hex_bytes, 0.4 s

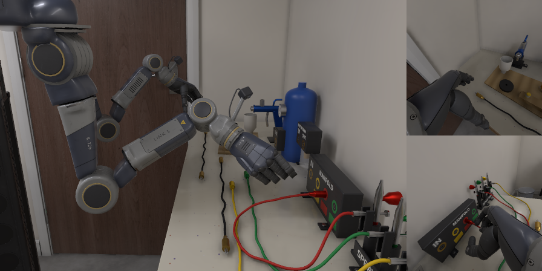R 194 291 662, 75 65 16, 25 -6 -97, 17, tips 17 25 107, 17 69 107, 6 44 75, -10 41 66, -21 39 59. L -34 262 1238, 37 88 -30, -62 0 -79, 96, tips 15 12 123, 21 -106 124, 4 -106 125, -13 -107 122, -28 -104 102. Base. Camera 1179, 0 29 96, 100 0 0

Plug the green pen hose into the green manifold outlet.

7DA62379CA7E769558D22800800800800800800800800800800800800800800800800800800800800800000800800800800800800800800800800800800800800800800800800
